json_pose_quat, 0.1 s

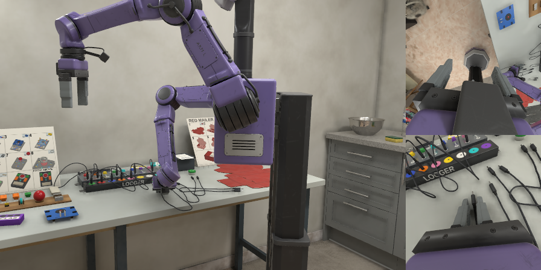R 383 -320 24, 31 -79 -53, -93 -36 0, 19. L 537 150 429, 0 0 -100, 0 -100 0, 94. Base. Camera 79 1150 503, 8 -98 -16, -100 -8 1
{"right": {"position": [0.383, -0.320, 0.024], "rotation": [0.272, 0.721, -0.495, 0.401], "gripper": 0.019}, "left": {"position": [0.537, 0.150, 0.429], "rotation": [0.000, -1.000, 0.000, 0.000], "gripper": 0.094}, "base": [0.000, 0.000, 0.000]}

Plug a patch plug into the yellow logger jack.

{"right": {"position": [0.383, -0.323, 0.019], "rotation": [0.271, 0.722, -0.495, 0.400]}, "left": {"position": [0.537, 0.151, 0.429]}}
